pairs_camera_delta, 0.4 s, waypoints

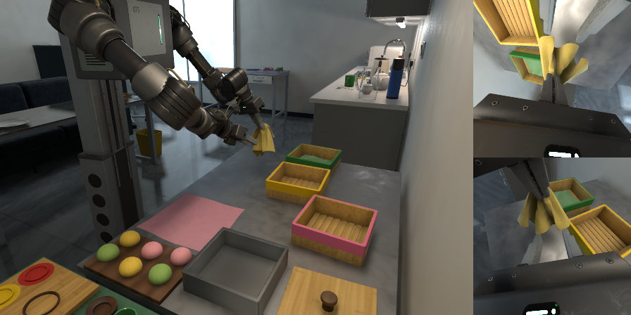R 51 -61 1164, 70 31 64, 66 6 -75, 40. L 95 -127 1198, 49 75 46, -65 -4 76, 2. Base. Camera 548, -1 -93 -38

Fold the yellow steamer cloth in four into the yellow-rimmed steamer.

R: position x=-12 y=+9 z=-12 rotation rx=+2.1 ry=-8.3 rz=+1.1 | L: position x=-2 y=-7 z=-3 rotation rx=-9.4 ry=-4.3 rz=+0.1 grip=-1 | base forward=+0 left=+0 turn_left=+0.0
